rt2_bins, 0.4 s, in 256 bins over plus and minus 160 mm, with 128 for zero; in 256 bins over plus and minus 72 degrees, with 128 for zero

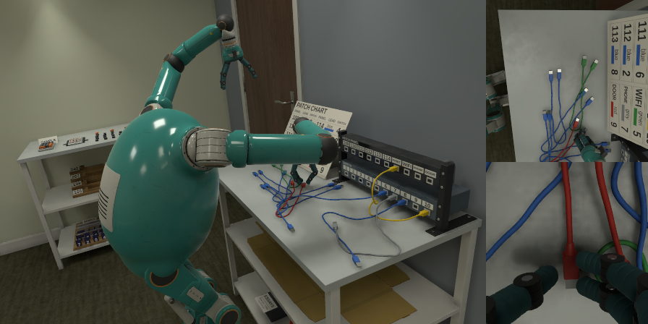R 523 -101 829, 2 5 -100, -58 81 2, 14, tips 0 -16 145, 12 15 146, -12 15 146. L 457 206 1234, 17 5 -98, 95 -27 15, 126, tips 0 75 145, 12 -74 147, -12 -74 147. Base. Camera -347 -1053 1413, 49 80 -35, 82 -56 -11

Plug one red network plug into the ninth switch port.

0 128 128 117 128 128 128 215 128 128 128 128 128 128 128 127 128 128 128 128 128 128 128 0 128 128 128 128 128 128 128 128 128 128 128 128
